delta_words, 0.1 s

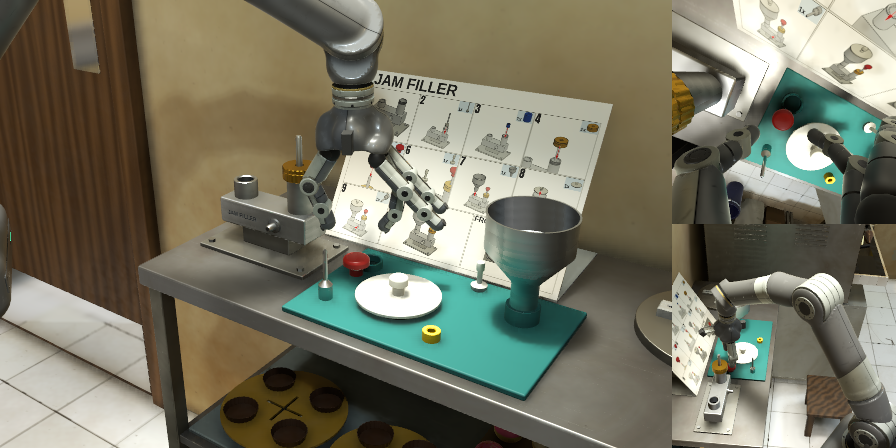R 28 458 1033, 3 100 0, 98 -3 -18, 64, tips 0 -45 176, 30 123 159, 0 43 178, -30 123 159. Base. Camera 562, 0 41 91, 100 1 0

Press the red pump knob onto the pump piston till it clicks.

R left 1 down 5 away 1 tipaway 0 open 1t500499500i500502498m500500500r500502498 B500500500
